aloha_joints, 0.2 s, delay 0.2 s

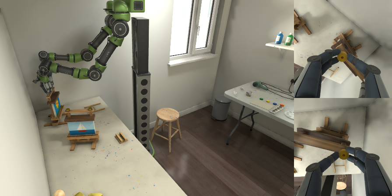R joints -9 38 62 41 -103 90, 660 -60 318, 0 0 -100, 30 -95 0, 16, tips 0 -17 145, 12 16 146, -12 16 146. L joints -9 27 80 23 -74 145, 671 87 318, 0 0 -100, 72 -70 0, 16, tips 0 17 145, 12 -15 146, -12 -16 146. Torso joints 810. Base. Camera 284 1533 955, -26 -84 -47, -96 28 1
[-0.155, 0.473, 1.403, 0.399, -1.294, 2.530, 0.12, 0.000, 0.017, 0.145, 0.012, -0.015, 0.146, -0.012, -0.016, 0.146, -0.154, 0.665, 1.080, 0.714, -1.799, 1.566, 0.12, 0.000, -0.017, 0.145, 0.012, 0.016, 0.146, -0.012, 0.016, 0.146, 0.810, 0.000, 0.000, 0.000]

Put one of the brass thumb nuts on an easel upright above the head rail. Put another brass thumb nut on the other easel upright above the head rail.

[-0.156, 0.468, 1.374, 0.396, -1.266, 2.517, 0.00, 0.000, 0.009, 0.142, 0.012, -0.008, 0.144, -0.012, -0.009, 0.144, -0.155, 0.662, 1.044, 0.708, -1.768, 1.539, 0.01, 0.000, -0.008, 0.142, 0.012, 0.008, 0.143, -0.012, 0.009, 0.144, 0.811, 0.000, 0.000, 0.000]
